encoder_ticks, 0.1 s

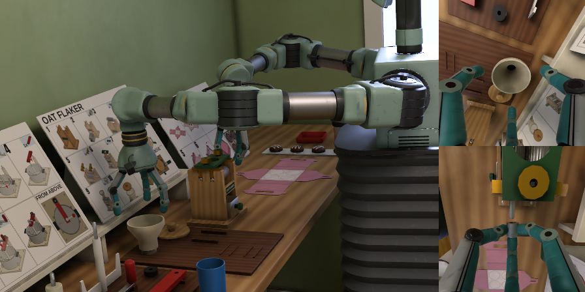R joints 100 28 -100 99 -105 87 -99, 508 -66 132, 2 18 -98, 80 -59 -9, 12, tips 0 -15 145, 15 9 145, -8 5 140. L joints 98 30 -101 52 -114 107 28, 645 305 134, 0 0 -100, 76 65 0, 106, tips 0 62 147, 53 -31 147, -52 -30 147. Torso joints 376. Base. Camera 17 1798 670, 27 -93 -25, -96 -25 -9
3186,2362,913,3169,853,3039,916,12,0,-15,145,15,9,145,-8,5,140,3158,2395,898,2642,748,3261,2363,106,0,62,147,53,-31,147,-52,-30,147,376,0,0,2048

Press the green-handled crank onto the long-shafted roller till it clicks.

3163,2394,941,3196,853,2997,942,0,0,8,131,-10,-16,122,5,-2,131,3158,2395,898,2642,748,3261,2363,106,0,62,147,53,-31,147,-53,-30,147,376,0,0,2048
